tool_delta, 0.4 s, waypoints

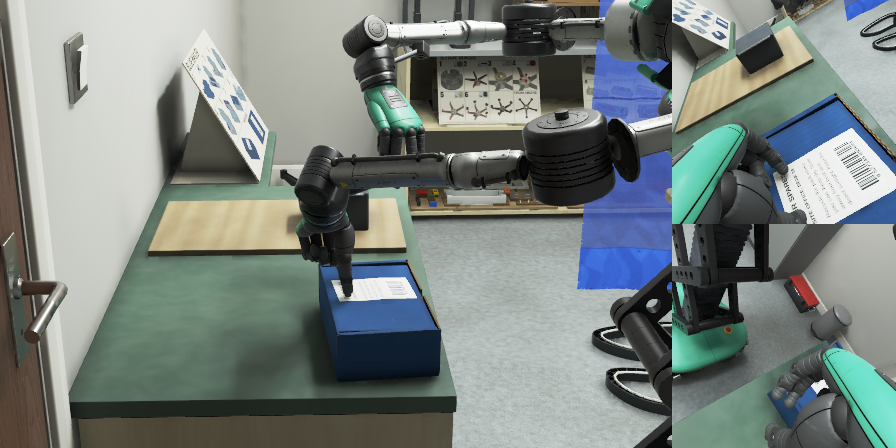R 100 494 1580, -6 99 8, 51 10 -85, 22, tips 15 28 124, 24 65 125, 6 65 125, -10 40 66, -22 40 59. L 9 594 1374, 16 99 1, 13 -1 -99, 25, tips 14 -18 125, 14 -73 126, 7 -44 74, -10 -40 66, -21 -39 59. Base. Camera 682, 0 35 94, 100 1 0

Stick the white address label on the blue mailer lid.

R499500500500500500499t500500500i500500500m500500500r500500500l501500500 L517501507500498500492t501494499i500503500m500500500r500500500l500500500 B500500500
